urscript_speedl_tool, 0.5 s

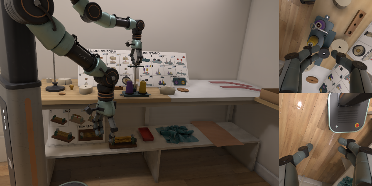R -113 384 738, 0 100 0, -68 0 73, 59, tips 0 -39 145, 12 38 146, -12 38 146. L -17 177 1378, 0 100 0, -60 0 80, 26, tips 0 22 145, 12 -20 146, -12 -22 147. Base. Camera 1151, 2 27 96, 100 -6 0

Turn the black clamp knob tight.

speedl(in_tool([0.000, 0.000, 0.000, 0.00, 0.00, 0.00]), a=5) # right
rq_move(134) # right
set_thumb([0.000, 0.000, 0.000]) # right
set_index([0.000, 0.000, 0.000]) # right
set_middle([0.000, 0.000, 0.000]) # right
speedl(in_tool([0.033, 0.057, -0.094, 0.00, 0.00, 0.00]), a=5) # left
rq_move(197) # left
set_thumb([0.000, 0.003, 0.002]) # left
set_index([0.000, -0.006, 0.000]) # left
set_middle([0.000, -0.002, 0.000]) # left
set_base([0.000, 0.000, 0.000])
